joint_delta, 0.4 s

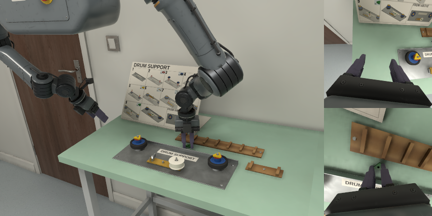R joints 10 32 -44 83 -56 -53 -107, 331 -212 10, 0 0 -100, 38 -93 0, 20. L joints 20 52 -106 120 47 -52 -137, 250 157 123, 54 -16 -83, -28 -96 0, 70. Torso joints 687. Base. Camera -599 -604 608, 81 43 -39, 44 -89 -8

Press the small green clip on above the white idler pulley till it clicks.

R469530534601405474588490 L500500500500501500500500
